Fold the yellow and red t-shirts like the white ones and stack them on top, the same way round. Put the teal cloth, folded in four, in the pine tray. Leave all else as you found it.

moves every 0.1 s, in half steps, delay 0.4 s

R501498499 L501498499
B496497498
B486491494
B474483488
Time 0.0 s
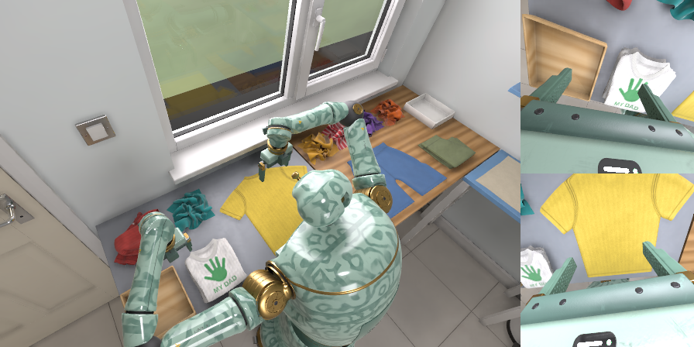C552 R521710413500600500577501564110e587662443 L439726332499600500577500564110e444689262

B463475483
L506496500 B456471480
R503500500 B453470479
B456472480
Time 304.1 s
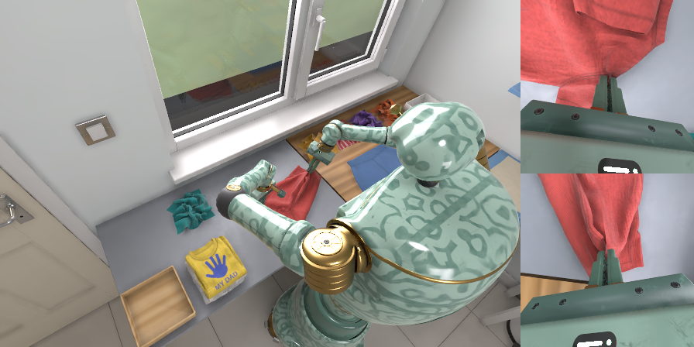C552 R565747444468592477419487557004e648680431 L513759407500600500433500426004e487667350

R446500521518488498500 L503500476499468501500
R447502517518488498500 L503500476500468500500
R448500515518488501500 L505498477500468500500
R450502511517490499500 L506498478500470500500
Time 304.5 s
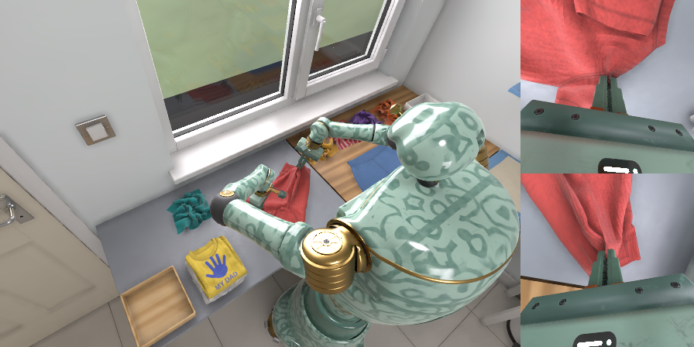C552 R554748450471595485414481547004e635679433 L511759402500600500452500412004e484667346

R452500508517490499500 L509500481500472500500
R453500504517490499500 L509500484500474500500
R456500504516490501500 L509500484500474500500
R458500502514492499500 L509498484500476503500
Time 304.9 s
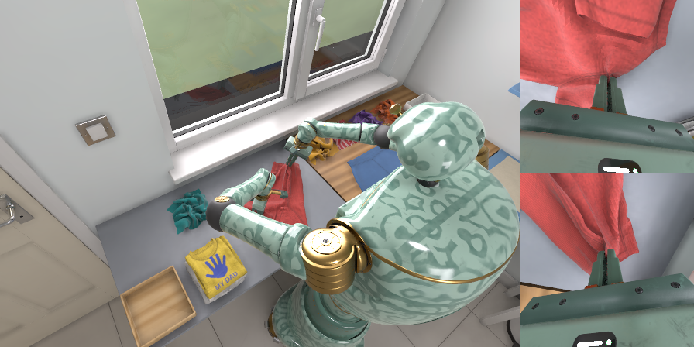C552 R543748454473596494410477536004e623677431 L512759397500600499474500403004e481669342

R460502499514492499500 L511498485500478500500
R462500498513492501500 L511500488500478500500
R467500497511494499500 L509500490500480500500
R470500497511494499500 L508500491500482500500
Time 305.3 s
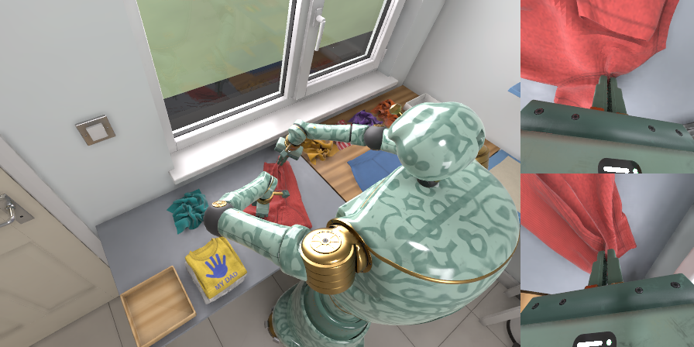C552 R533748455473596503407473527004e612676429 L514759394501600500494500400004e480670339

R473500497510494501500 L508498491500486500500
R479500497507496501500 L507500493500488500500
R489498498
R496498499503498500500 L501500499500496500500
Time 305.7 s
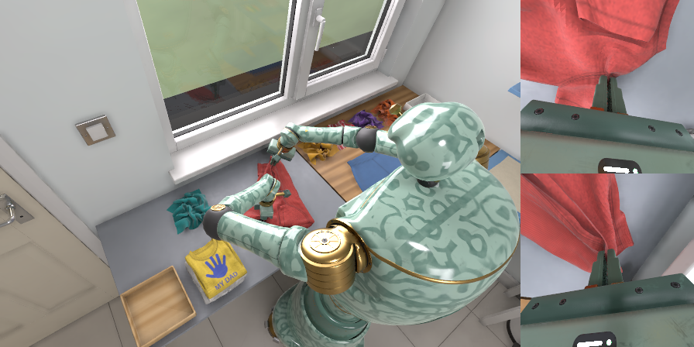C552 R525749455473596510406472519004e604675425 L516759391500600500509500400004e480671338

hold
R501500499500500500500 L501498499
hold
hold
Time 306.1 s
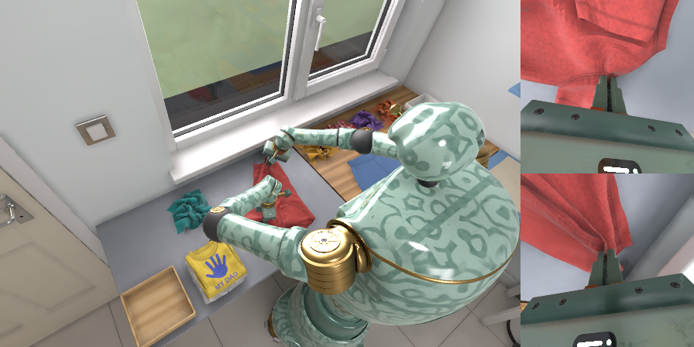C552 R521749455473595514406471515004e600674422 L517759390500600500518500402004e480672337

hold
L501498499
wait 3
R503500500
R504502501500500500505
R507504501
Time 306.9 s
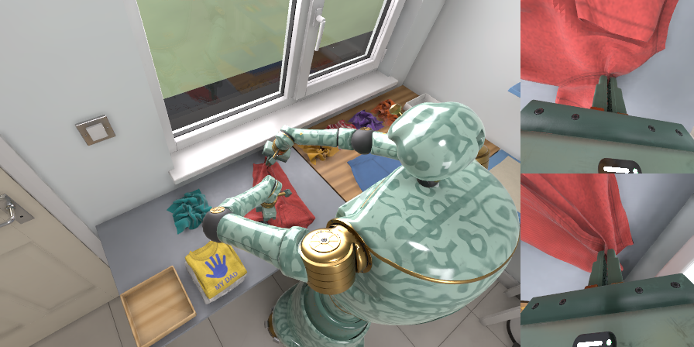C552 R521749455473595515405471515004e600674422 L517759390500600500518500402004e480672336

R508504500500500500507
R510504501
R511502502500500500507
R514502502
R516500501500500500509
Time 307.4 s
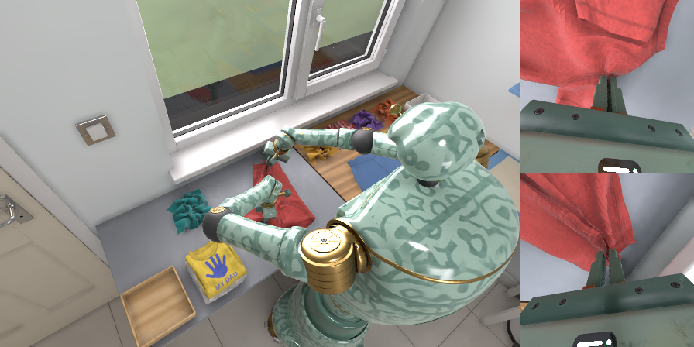C552 R522750455473595514405471515014e600675423 L517759390500600500518500402004e480672336

R517500502
R520498505
R523496507
R527492509500500500505
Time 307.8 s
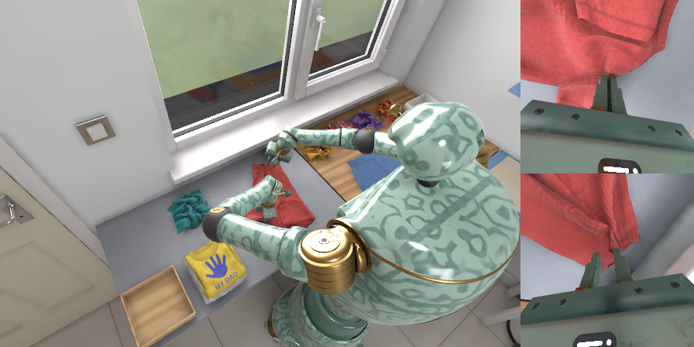C552 R524751455473595514405471515030e603676424 L517759390500600500518500402004e480672336

R530486511
R533482511500500500504
R532476510
R529476504
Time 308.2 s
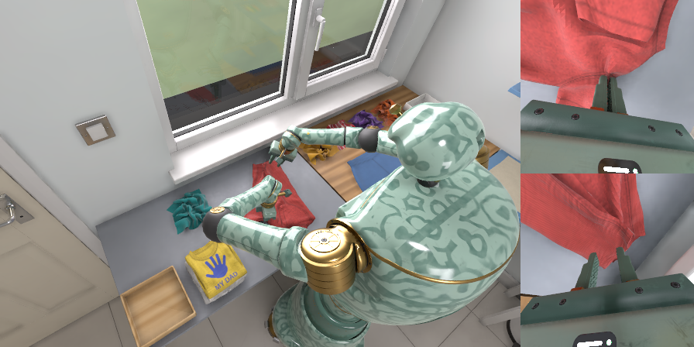C552 R528750456473595514405471515035e608676426 L517759390500600500518500402004e480672336

R527474494496508499500
R523476483491518495500
R526474472487528494500
R529472462485532492500
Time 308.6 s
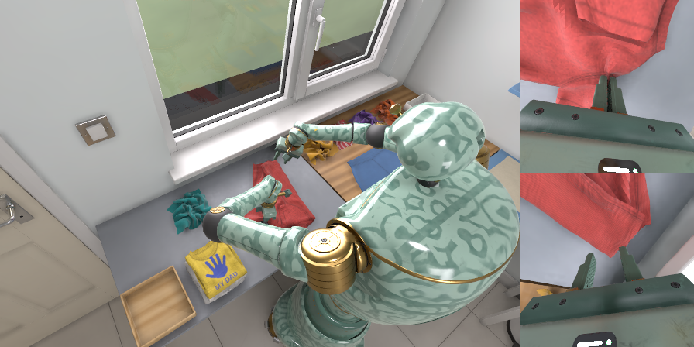C552 R535746459473595515405471515039e615675430 L517759390500600500518500402004e480672336

R537470456484534494500
R540472450483534492503
R541476448484534491500
R540480447484534491500
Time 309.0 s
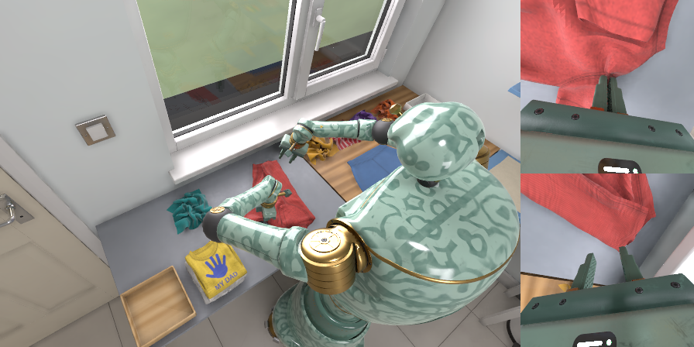C552 R540741455478597512408475530039e621673433 L517759390500600500518500402004e480672336

R538486446484532494500
R537494447486530495500
R533498449490528496500
R527502449493526496500
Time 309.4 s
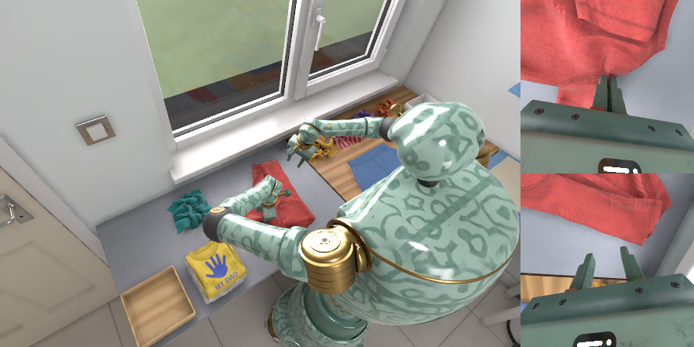C552 R549736445485599506417484554042e627671436 L517759390500600500518500402004e480672336

R523506448494524497500e517508496
R519508447496522499500e514504499
R517508445496520499500e510508495
R514510446496520499500e508516491
